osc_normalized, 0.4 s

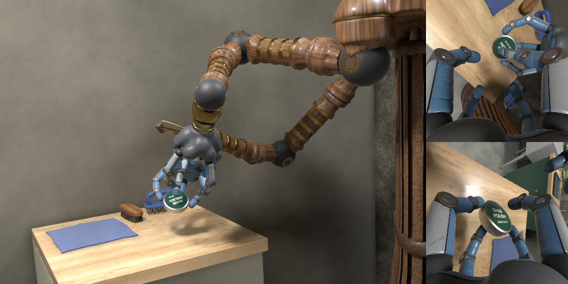R 640 230 121, 1 77 -64, 95 20 25, 75, tips 0 -48 179, 43 0 178, 0 47 179, -43 0 178. L 566 301 206, 39 -38 -84, 71 -45 54, 93, tips 0 56 179, 56 0 179, 0 -56 179, -57 0 178. Camera 115 1513 476, 29 -95 -13, -96 -29 -6

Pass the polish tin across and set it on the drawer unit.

[0.055, 0.009, -0.191, -0.232, 0.172, -0.280, 0.38, 0.000, 0.000, 0.000, 0.000, 0.000, 0.000, 0.000, 0.000, 0.000, 0.000, 0.000, 0.000, -0.230, 0.235, 0.029, 0.088, 0.101, 0.006, 0.04, 0.000, 0.000, 0.000, 0.000, 0.000, 0.000, 0.000, 0.000, 0.000, 0.000, 0.000, 0.000]
